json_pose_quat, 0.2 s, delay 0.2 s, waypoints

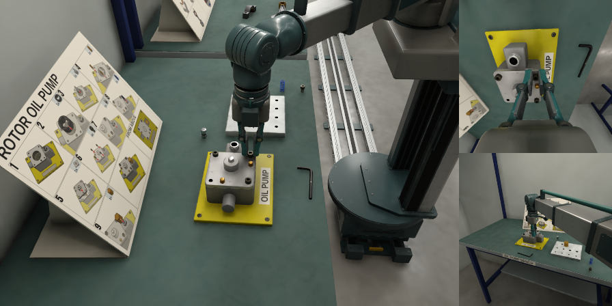R 536 594 949, 1 0 -100, -100 0 -1, 11. Base. Camera 502 1197 1477, 10 -74 -67, -99 -10 -3
{"arm": {"position": [0.536, 0.594, 0.949], "rotation": [0.002, -0.708, 0.706, -0.003], "gripper": 0.011}, "base": [0.000, 0.000, 0.000]}

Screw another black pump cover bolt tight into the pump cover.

{"arm": {"position": [0.531, 0.597, 0.949], "rotation": [0.001, -0.305, 0.952, -0.002], "gripper": 0.000}}
